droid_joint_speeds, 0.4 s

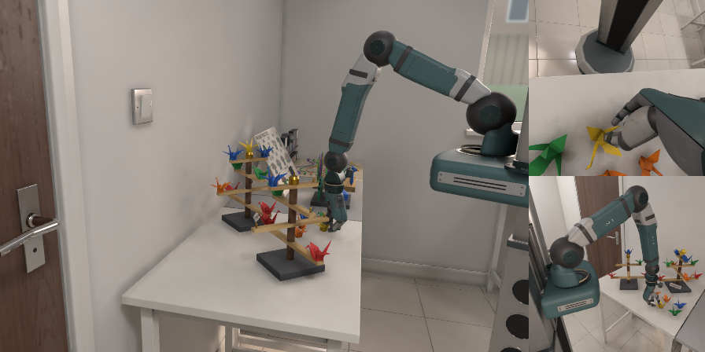R joints -10 55 113 12 -146, 488 45 29, 55 -25 -80, -73 33 -60, 6, tips 15 32 125, 16 62 125, 7 44 74. Torso joints 715. Base. Camera -158 1197 506, 61 -76 -23, -77 -64 3

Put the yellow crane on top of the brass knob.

[0.00, 0.00, 0.00, 0.00, 0.00, 1.00, 0.000, 0.015, 0.000, 0.001, -0.013, 0.000, 0.000, 0.000, 0.000, 0.000, 0.000, 0.000, 0.000]
